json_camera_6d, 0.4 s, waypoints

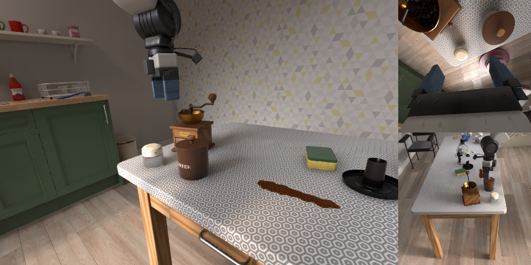R -96 -108 545, 6 96 27, 47 21 -86, 94. Camera 249, -6 -96 -27
{"arm": {"position": [-0.096, -0.108, 0.545], "rotation": [0.880, -0.178, 0.440, 0.471, 0.213, -0.856], "gripper": 0.094}}

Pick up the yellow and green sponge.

{"arm": {"position": [0.044, -0.089, 0.481], "rotation": [0.744, -0.227, 0.628, 0.665, 0.162, -0.729], "gripper": 0.094}}
